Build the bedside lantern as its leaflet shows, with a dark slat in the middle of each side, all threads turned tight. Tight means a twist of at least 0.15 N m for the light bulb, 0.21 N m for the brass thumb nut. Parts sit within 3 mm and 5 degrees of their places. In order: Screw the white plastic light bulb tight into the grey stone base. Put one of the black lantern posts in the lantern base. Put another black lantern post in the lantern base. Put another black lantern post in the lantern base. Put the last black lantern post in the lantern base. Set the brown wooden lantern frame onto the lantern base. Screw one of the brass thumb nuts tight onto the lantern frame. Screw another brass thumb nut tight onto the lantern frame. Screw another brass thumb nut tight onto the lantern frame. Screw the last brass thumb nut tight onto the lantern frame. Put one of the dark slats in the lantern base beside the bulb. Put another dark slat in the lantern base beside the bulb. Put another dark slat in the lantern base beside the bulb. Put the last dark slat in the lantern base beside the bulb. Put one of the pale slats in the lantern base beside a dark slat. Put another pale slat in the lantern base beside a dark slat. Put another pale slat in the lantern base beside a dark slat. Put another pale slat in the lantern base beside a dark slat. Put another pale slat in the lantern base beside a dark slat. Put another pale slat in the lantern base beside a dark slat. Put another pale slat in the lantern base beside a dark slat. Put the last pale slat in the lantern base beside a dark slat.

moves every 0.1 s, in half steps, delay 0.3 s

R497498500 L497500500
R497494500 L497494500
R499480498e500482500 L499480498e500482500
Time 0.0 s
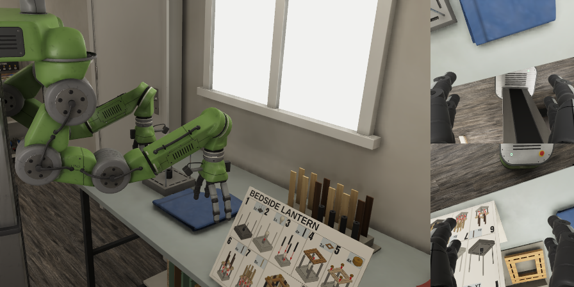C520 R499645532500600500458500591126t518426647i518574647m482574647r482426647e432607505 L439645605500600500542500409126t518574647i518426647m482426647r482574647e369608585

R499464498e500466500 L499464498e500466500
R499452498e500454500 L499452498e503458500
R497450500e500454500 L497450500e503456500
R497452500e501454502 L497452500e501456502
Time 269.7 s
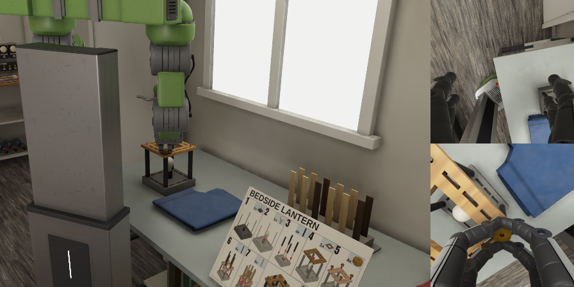C520 R451651660500600500495500400000t519496645i518503645m482504645r482497645e462605585 L353617699501600500587500549126t518574647i518426647m482426647r482574647e366582628

R502498499500602500500
R502496499500604500500
R502496499500604500500
R502498499500604500500
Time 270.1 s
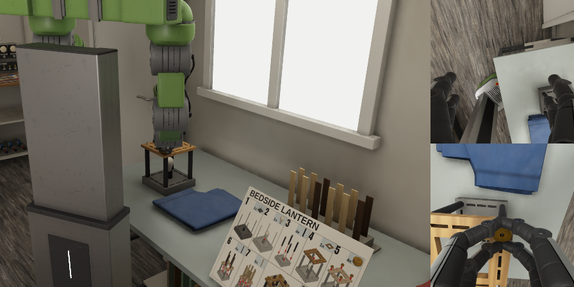C520 R451652660500600500427500431000t519496645i518503645m482504645r482497645e462608586 L353617699501600500587500549126t518574647i518426647m482426647r482574647e366582628

R502498499500602500500
R503496497500602500500t499504499i500493497m500492497r500507497
R503496497500602500500t499505498i500491496m500491496r500508496
R500498497500602500500t499504498i500493497m500492497r500506497
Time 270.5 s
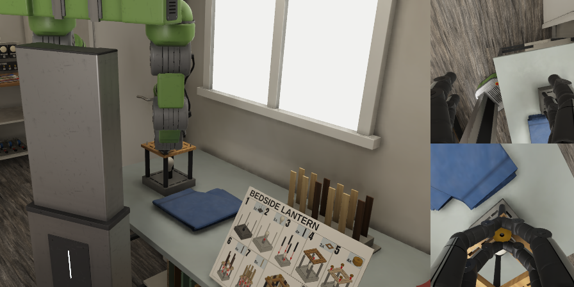C520 R451652660500600500401500512000t519496645i518502645m482504645r482497645e462611587 L353617699501600500587500549126t518574647i518426647m482426647r482574647e366582628

R500498497500604500500t499506497i500493496m500490495r500507496
R502498496500604500500i500492495r500508496
R502498496500604500500t500509496m500488494
R502498496500602500500
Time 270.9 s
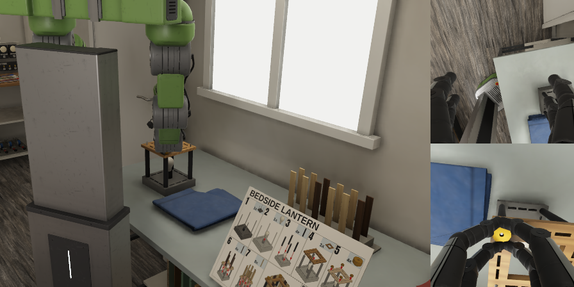C520 R451651660500600500437500578000t519493646i518501645m482506646r482498644e462614588 L353617699501600500587500549126t518574647i518426647m482426647r482574647e366582628

R500498497500596500500
R500498497501560502500
R502498496501522502500i500493497
hold
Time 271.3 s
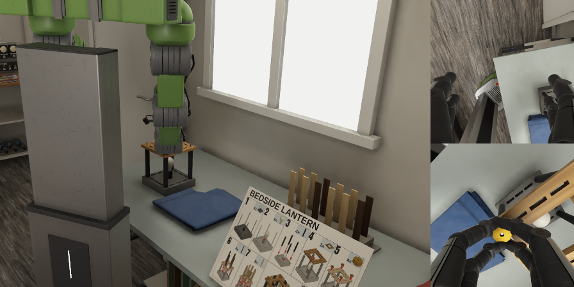C520 R451651660500600500499500600000t519491647i518500644m482509647r482500644e462615588 L353617699501600500587500549126t518574647i518426647m482426647r482574647e366582628

Rt499512495
Rm500484493
Rt499505497i500501499m500491496r500498500
Rt500494499i500514502m500504499r500485503
Rt500486499i500524503m500514499r500476503
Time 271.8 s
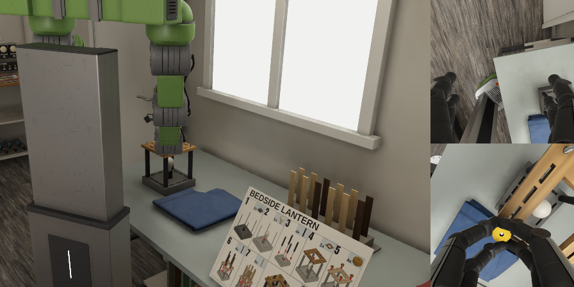C520 R451651660500600500516500599000t519490647i518500644m482510647r482500643e462616588 L353617699501600500587500549126t518574647i518426647m482426647r482574647e366582628

R500498497t500487500i500526504r500473504
Rt500491500i500530505m500510500r500469505
Ri500522503r500472504
Ri500505500r500493501
R503498497500494500500i500497500m500501500r500503500
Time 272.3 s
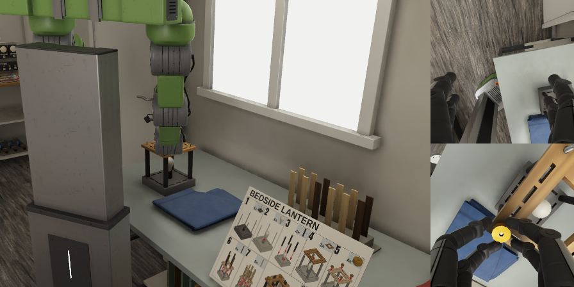C520 R451651660500600500516500599030t519476647i518522646m482523646r482479646e462616588 L353617699501600500587500549126t518574647i518426647m482426647r482574647e366581628

R510500499500462500500r500507500
R514500501500426500500
R518500506502410499500
R516498513502408499500
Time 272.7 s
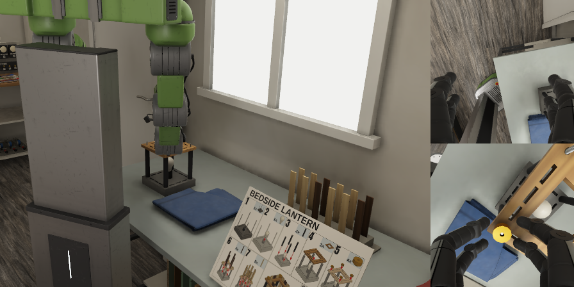C520 R452651660500600500511500599036t519475647i518527647m482524646r482471647e462616588 L353617699501600500587500549126t518574647i518426647m482426647r482574647e366582628

R506498513500406500500
R497498508500406500500
R491498505500408500500
R490500503500414500500
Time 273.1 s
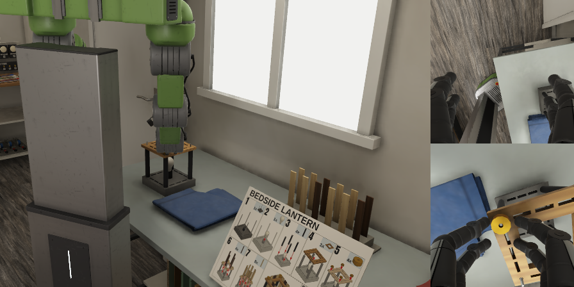C520 R455652663500600500439500580034t519475647i518525647m482525646r482475647e463613590 L353617699501600500587500549126t518574647i518426647m482426647r482574647e366582628

R493500501500446500500
R499498498502480499500
hold
hold
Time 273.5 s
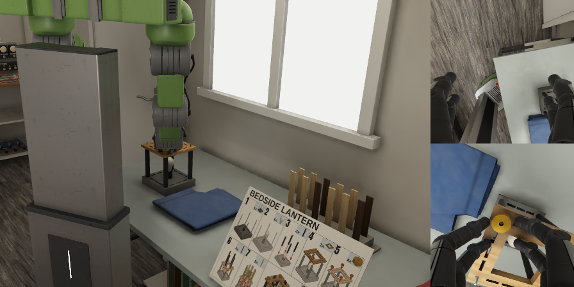C520 R453652664500600499406500534034t519475647i518525647m482525646r482475647e462612591 L353617699501600500587500549126t518574647i518426647m482426647r482574647e366582628

Rt500503500i500497500m500498500r500503500
Rt500505500i500494500m500496500r500506500
Rm500496500
Rt500505500i500494500m500496500r500506500
Rt499500500i500494500m500496500r500506500
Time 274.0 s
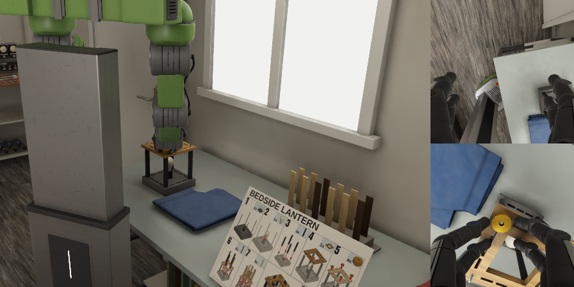C520 R453652664501600500405501532033t519476647i518525647m482524646r482475647e462612591 L353617699501600500587500549126t518574647i518426647m482426647r482574647e366582628

Rt500499500i500499500m500496501r500506500
Rm500496500r500506499
Rm500495500r500506500
Rm500494500r500506500
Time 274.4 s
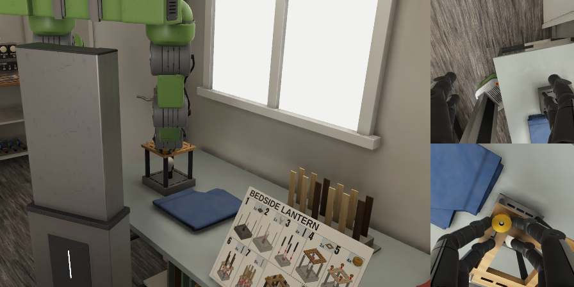C520 R453652665501600500405500532025t518479647i518520647m482520646r482482647e462612591 L353617699501600500587500549126t518574647i518426647m482426647r482574647e366582628

Rm500495500r500505500
Rm500495500r500506500
Rm500494500r500505500
hold
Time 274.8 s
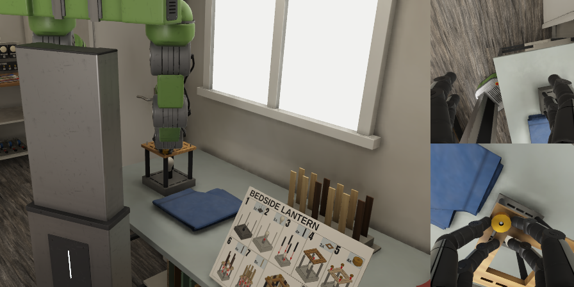C520 R453652665501600500405500532026t519478647i518520647m482514647r482490647e462612591 L353617699501600500587500549126t518574647i518426647m482426647r482574647e366582628

Rm500494500
Rt500507498i500490497m500492496r500509496
Rt500518493i500475489m500478487r500523486
Rt500527487i500463479m500467476r500535475
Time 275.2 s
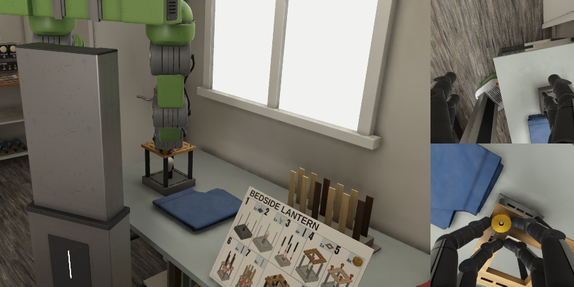C520 R453652665501600500405500532026t519478647i518520647m482508647r482494647e462612591 L353617699501600500587500549126t518574647i518426647m482426647r482574647e366582628

Rt500527486i500461477m500465474r500537473
Rm500465475
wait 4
R500496497
hold
hold
R505494496498528501500
R508492493500554500500
R509494492500562500500
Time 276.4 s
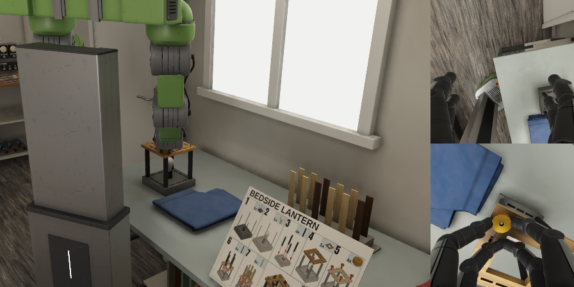C520 R453652664501600500405500532020t518482646i518517646m482506645r482496646e462612591 L353617699501600500587500549126t518574647i518426647m482426647r482574647e366581628

R508494493501560502500
R510494499500538500500
hold
R508494503502504499500
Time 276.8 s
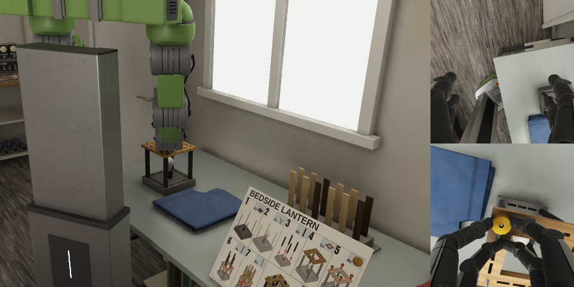C520 R453652663500600500419500559019t518482645i518517646m482506645r482496646e462613590 L353617699501600500587500549126t518574647i518426647m482426647r482574647e366581628

hold
hold
R503496500t500520492i499470485m500473483r500529482
R502496499t500507498i500489496m500490495r500511495
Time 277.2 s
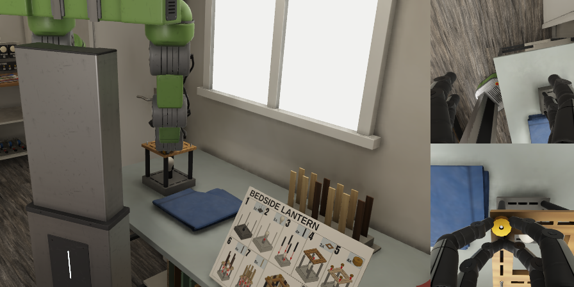C520 R454651663500600500430500571019t518482645i518516646m482506645r482496646e462613590 L353617699501600500587500549126t518574647i518426647m482426647r482574647e366581628

Rt500499500i500501500m500501500r500499500
Rm500501500
R503496500t500499499i500501499m500501499r500498499
Rt500499499i500501499m500501499r500498499
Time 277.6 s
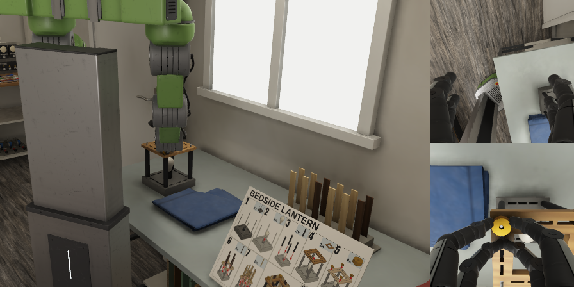C520 R453652662500600500430500571020t518481646i518517647m482506646r482496646e462613590 L353617699501600500587500549126t518574647i518426647m482426647r482574647e366582628

Rt500495500i500505500m500506500r500493500
Rt500491501i500507500m500515501r500486501
Ri500505500m500515501r500483501
Rt500497501
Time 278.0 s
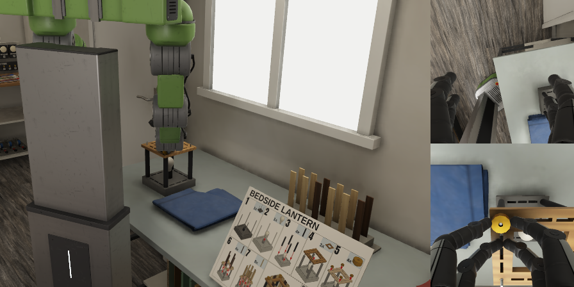C520 R454651663500600500430500572026t518478645i518519646m482509645r482493646e462613590 L353617699501600500587500549126t518574647i518426647m482426647r482574647e366582628

R502502496t501501500
Rt501504500
R502500496t500504500m500501500
Rt500503500
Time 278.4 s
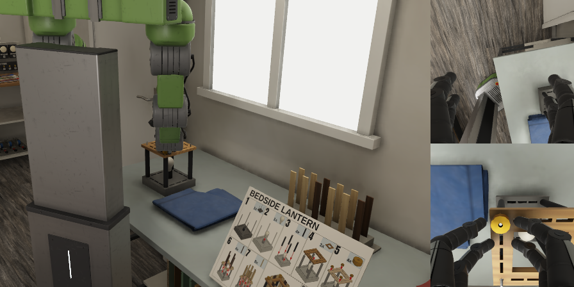C520 R454651663500600500430500572039t518470647i518525646m482523646r482477647e462613590 L353617699501600500587500549126t518574647i518426647m482426647r482574647e366582628

hold
hold
R501498502500480500500
R501498504500458500500
R498498504500450500500
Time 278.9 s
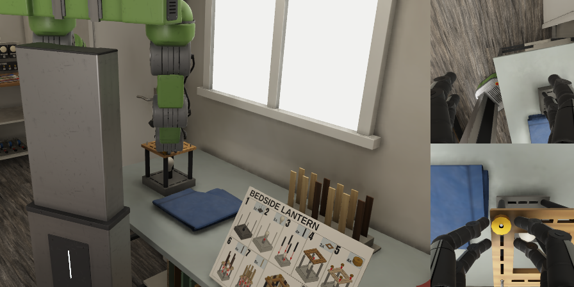C520 R454651663500600500430500572035t518475646i518525646m482525646r482475647e462613590 L353617699501600500587500549126t518574647i518426647m482426647r482574647e366582628

R497498503500454500500
R497498500500472500500
hold
hold
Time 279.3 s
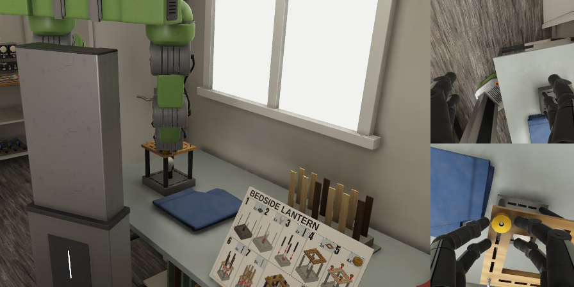C520 R453651664500600500415500552035t519475646i518525646m482525646r482475647e462612591 L353617699501600500587500549126t518574647i518426647m482426647r482574647e366582628

R500500497501500502500
hold
R503498497500500500500
hold
